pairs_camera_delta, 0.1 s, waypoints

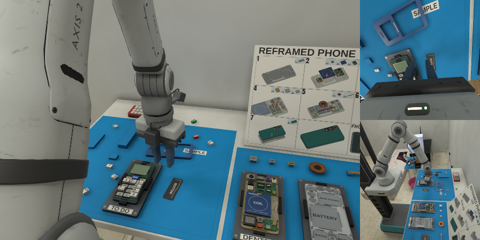R -41 102 690, 6 84 54, 88 22 -43, 28. Camera 518, -6 -84 -54

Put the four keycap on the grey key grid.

position x=+63 y=-36 z=+50 rotation rx=+0.8 ry=+13.0 rz=+8.5
